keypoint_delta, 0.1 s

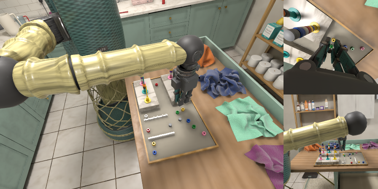R 119 479 381, 1 100 -1, 45 -2 -89, 14. Camera 1383, -8 75 66, 99 11 0

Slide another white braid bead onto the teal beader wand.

R466474524505500491491501514
